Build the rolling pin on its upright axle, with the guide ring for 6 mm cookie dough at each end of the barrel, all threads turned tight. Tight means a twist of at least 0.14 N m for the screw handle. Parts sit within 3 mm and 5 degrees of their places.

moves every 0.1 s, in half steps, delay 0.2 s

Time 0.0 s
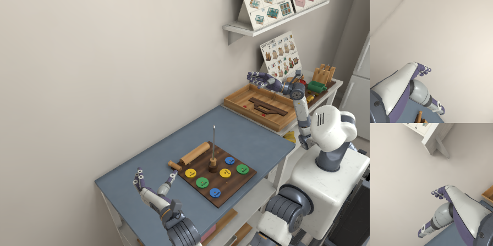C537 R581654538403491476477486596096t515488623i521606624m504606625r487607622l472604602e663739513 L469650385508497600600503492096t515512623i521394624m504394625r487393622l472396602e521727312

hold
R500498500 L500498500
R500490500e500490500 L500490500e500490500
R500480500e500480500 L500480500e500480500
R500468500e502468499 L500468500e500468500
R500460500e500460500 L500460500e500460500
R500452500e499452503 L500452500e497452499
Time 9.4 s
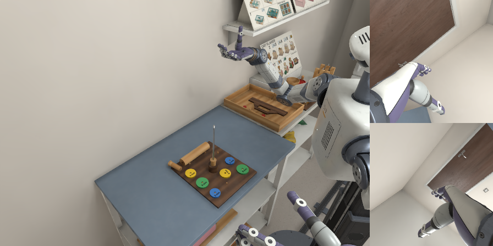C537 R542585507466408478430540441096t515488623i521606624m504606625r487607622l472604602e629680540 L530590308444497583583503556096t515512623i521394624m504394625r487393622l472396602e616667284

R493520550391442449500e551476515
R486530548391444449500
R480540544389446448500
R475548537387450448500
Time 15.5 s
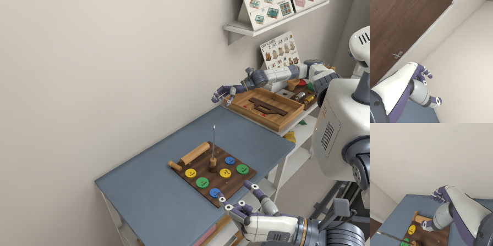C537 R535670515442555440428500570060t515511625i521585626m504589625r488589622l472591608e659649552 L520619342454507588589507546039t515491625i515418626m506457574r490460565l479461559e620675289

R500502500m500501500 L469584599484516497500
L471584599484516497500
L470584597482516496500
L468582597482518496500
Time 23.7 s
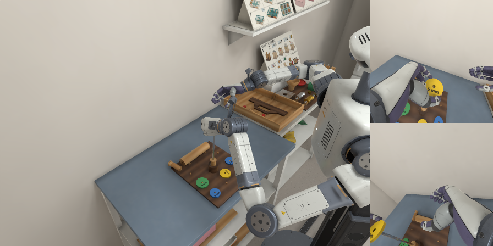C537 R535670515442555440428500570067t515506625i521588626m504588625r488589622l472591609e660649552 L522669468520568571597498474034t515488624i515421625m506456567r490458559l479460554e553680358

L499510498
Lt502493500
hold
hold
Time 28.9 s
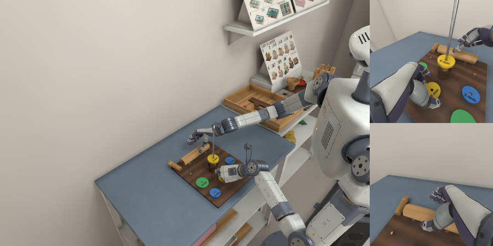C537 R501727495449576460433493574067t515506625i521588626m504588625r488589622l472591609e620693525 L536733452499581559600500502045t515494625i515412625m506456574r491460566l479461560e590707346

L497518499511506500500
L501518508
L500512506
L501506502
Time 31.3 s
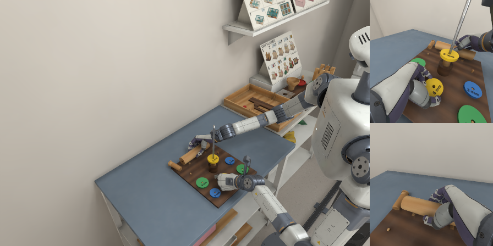C537 R499733494450577461431491572038t516520624i521574625m503573625r487570622l472570609e619695523 L535740453503575567600500495034t515488624i515421625m506456569r490460561l479461556e591707343

R510386488526474507500m501490497r501496499e492446554 L485394489500510500500
R513386484529470508500e492440554 L478386482500512500500
R513386484531466510500e494436551 L471384479500514500500
R515392484531466510500e492436548 L467388476500514500500
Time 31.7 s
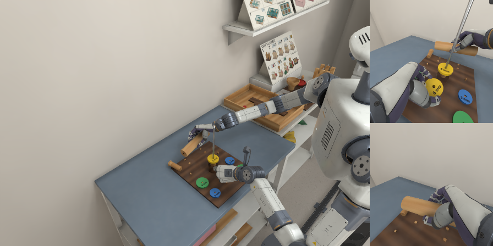C537 R500714492452580465422478559038t516520625i521573626m504572626r487568622l472568609e618687531 L533723451506575566600500491034t515488624i515421625m506456567r490459559l479460554e585704340

R518396480534466511500e491434544 L464388473502512499500
R520396480534464511500t500529491 L461388470502510499500
R520400480536462510500 L458390467500510500500
R522406479536462510500 L457394465500510500500
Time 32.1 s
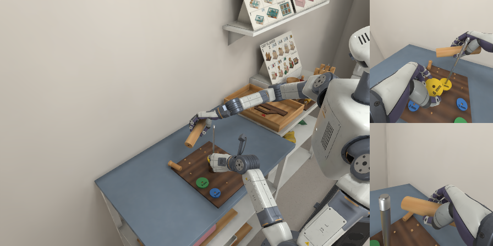C537 R504693489453584474413461531038t516520625i521573626m504572625r488568622l472568609e616674540 L527700446512574566598500482034t515488624i515421625m506456567r490459559l479460554e571693335

R521408477536462512500 L455392466500508500500e449432478
R523412476536462512500 L458402467500506500500
R523418476538462511500 L464420471
R525424476538460511500 L475444479
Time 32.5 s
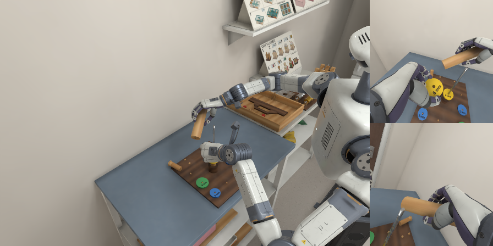C537 R509672484452586484414450492038t516519624i521572626m504572625r488568622l472568609e614658548 L517676438516574565597500476034t515488624i515421625m506456567r490459559l479460554e558677330

R523428476539460513500 L488474490500502500500
R525434476539460513500 L497494497
R525438476541458512500
R525446476540458511500
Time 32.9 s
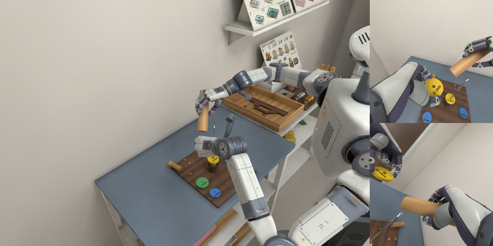C537 R513658480448585493423450460038t516519624i521572626m504572625r488568622l472568609e614650550 L514668435517574565597500475034t515488624i515421625m506456567r490459559l479460554e555673329

R525452476540458511500
R525458476541458512500
R523464476541458512500
R524474478541458512500
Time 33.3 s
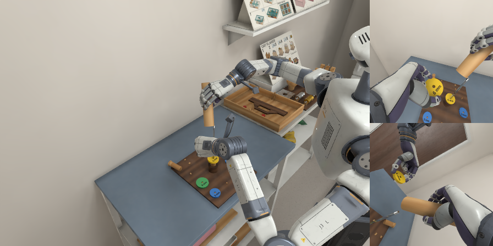C537 R518647475441581502447463423038t516519624i521572626m504572625r488568622l472568609e611640551 L514668435517574565597500475034t515488624i515421625m506456567r490459559l479460554e556673329

R522482479541458512500t499529492
R521490482538460511500
R518500485536464510500
R513508489529470510500
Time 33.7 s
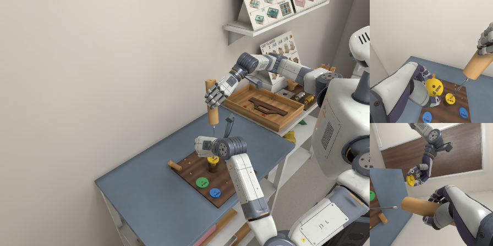C537 R522642471433574506475485404038t515519624i521572626m504572625r488568622l472568609e608637551 L514668435517574565597500475034t515488624i515421625m506456567r490459559l479460554e556673329

R506514493522478507500
R504514499511488502500
R501512502504496500500
R500508500
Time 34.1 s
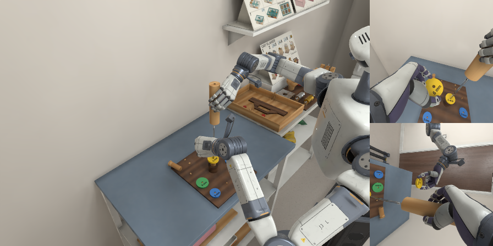C537 R524645469429570506491500400038t515519624i521572626m504572625r488568622l472568609e606636550 L514668435517574565597500475034t515488624i515421625m506456567r490459559l479460554e556673329

R502504499
hold
hold
hold
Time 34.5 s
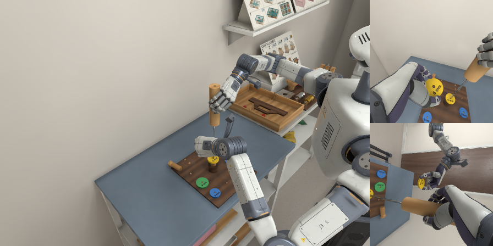C537 R524646469429570506492500400038t515519624i521572626m504572625r488568622l472568609e607637550 L514668435517574565597500475034t515488624i515421625m506456567r490459559l479460554e556673329

R500502500
R500506500501500502500
R501510502
R501510502501500502500
R500510500
R502508499
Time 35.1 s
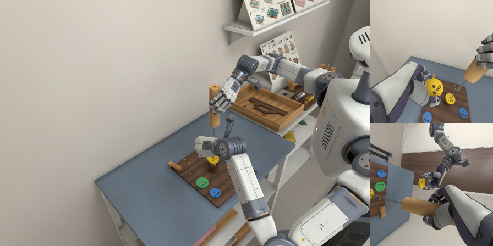C537 R524647469428569506492500400038t515519624i521572626m504572625r488568622l472568609e607637550 L514668435517574565597500475034t515488624i515421625m506456567r490459559l479460554e556673329

R500506500
R500504500
R500504500
R502504499
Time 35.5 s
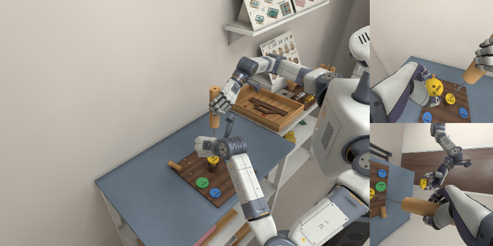C537 R524649469428569506492501400038t515519624i521572626m504572625r488568622l472568609e608638550 L514668435517574565597500475034t515488624i515421625m506456567r490459559l479460554e556673329

R502506499e506498504
R502510499e505496502
R500508500
Lt501494500m500500499r499499499l500500499
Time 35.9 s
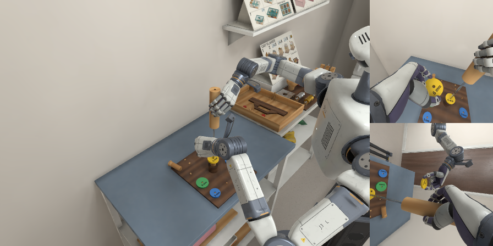C537 R524651469428569506492501400038t515519624i521572626m504572625r488568622l472568609e609638551 L514669435517574565597500475034t515488624i515421625m506456567r490459559l479460554e556673329

hold
hold
R502522499
R502548499
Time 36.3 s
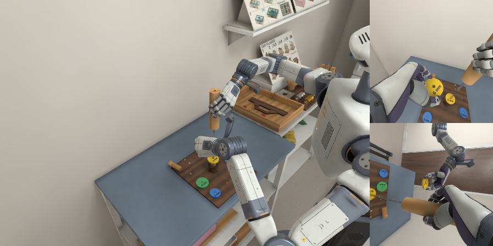C537 R524651469428569506492501400038t515519624i521572626m504572625r488568622l472568609e609638551 L514668435517574565597500475034t516488624i515421625m506456566r490458559l478460554e556673329

R502574499
R500584500
R501590502
R503592501
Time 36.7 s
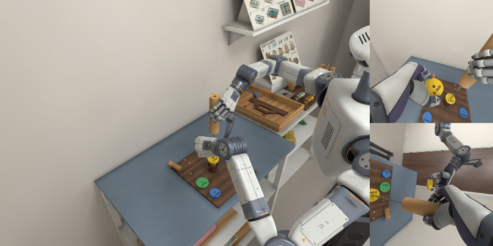C537 R524662469428569506492501400038t515519624i521572626m504572625r488568622l472568609e611643551 L514668435517574565597500475034t516488624i515421625m506456566r490458559l478460554e556673329

R502592499
R502592499
R502590499
R500588500
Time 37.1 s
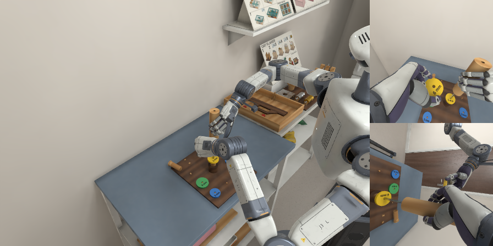C537 R524681469428569506492501400038t515519624i521572626m504572625r488568622l472568609e614650550 L514668435517574565597500475034t516488624i515421625m506456566r490458559l478460554e556673329

R502578499
R502560499t500522495i499487497m500493498r500497499
R502538499t500508499i500496499m500497499r500499500
R500522500t500499500i500501500m500501500r500501500l500501500
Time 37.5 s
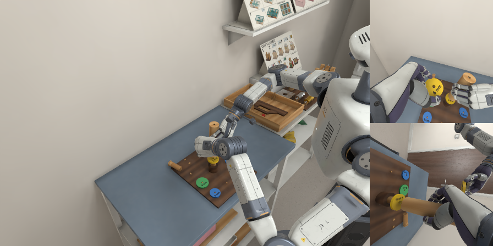C537 R524698469428569506492500400038t515519624i521572626m504572625r488568622l472568609e615656549 L514668435517574565597500475034t516488624i515421625m506456566r490458559l478460554e556673329

R500510500t500497500i500503500m500503500r500504500l500504500
Rt500496500i500505500m500505500r500506500l500506500
Rt500490500i500512500m500512500r500513500l500517500
Rt500493500i500509500m500509500r500513500
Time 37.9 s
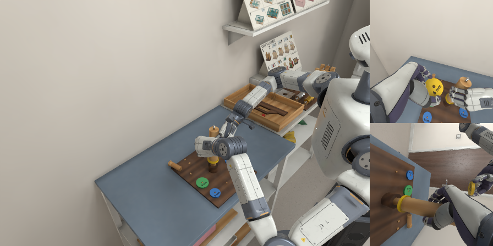C537 R524703469428569506492501400043t515516625i521575626m504574625r487570622l472570609e615657549 L514668435517574565597500475034t516488624i515421625m506456566r490458559l478460554e556673329

Rt500496500i500505500
hold
R516496498t500501500
R544492497
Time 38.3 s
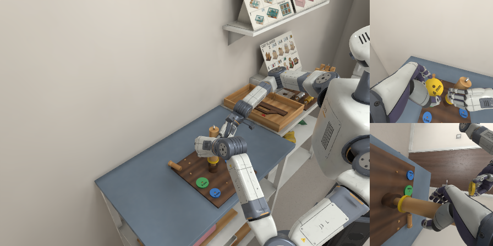C537 R524703470428569506492501400060t515509625i521584626m504584626r487584622l472585609e615657549 L514668435517574565597500475034t516488624i515421625m506456566r490458559l478460554e556673329

R573488494
R593484493
R589486505497502497500
R567492531495506493500
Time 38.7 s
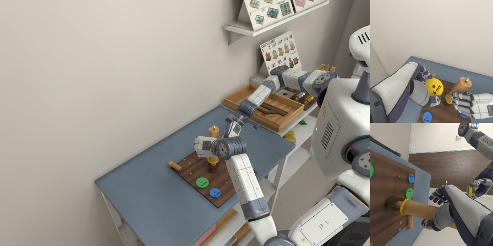C537 R534701469428569506492501400059t515510625i521584626m504584626r487584622l472585609e624655551 L514669435517574565597500475034t516488624i515421625m506456566r490458559l478460554e556673329

R527502560493510488500
R490510587489512483500
R457514603487514481500
R434516604487516481500
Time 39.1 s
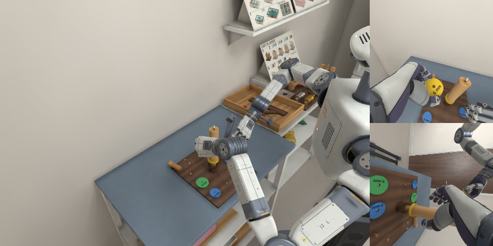C537 R545700476432573507487497401059t515510625i521584626m504584626r487584622l472585609e635645555 L514668435517574565597500475034t516488624i515421625m506456566r490458559l478460554e556673329

R417520593487516481500
R400520576486516480500
R385520558485516478500e416542480
R375520532483518477500e397546470
